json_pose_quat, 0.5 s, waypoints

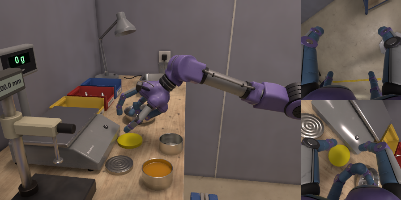R 825 -560 91, 68 -12 -73, -15 -99 2, 105, tips 0 -67 179, 45 0 179, 0 57 179, 26 0 113. L 461 412 299, 31 11 -94, 17 -98 -6, 195, tips 0 110 179, 110 0 179, 0 -110 179, -110 0 179. Camera 830 228 474, -9 -93 -37, -99 10 -1
{"right": {"position": [0.825, -0.560, 0.091], "rotation": [0.037, 0.927, -0.065, 0.368], "gripper": 0.105, "thumb": [0.000, -0.067, 0.179], "index": [0.045, 0.000, 0.179], "middle": [0.000, 0.057, 0.179], "ring": [0.026, 0.000, 0.113]}, "left": {"position": [0.461, 0.412, 0.299], "rotation": [0.045, -0.982, -0.080, -0.162], "gripper": 0.195, "thumb": [0.000, 0.110, 0.179], "index": [0.110, 0.000, 0.179], "middle": [0.000, -0.110, 0.179], "ring": [-0.110, 0.000, 0.179]}}

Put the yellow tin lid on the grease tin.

{"right": {"position": [0.826, -0.552, 0.089], "rotation": [0.026, 0.931, -0.065, 0.359]}}
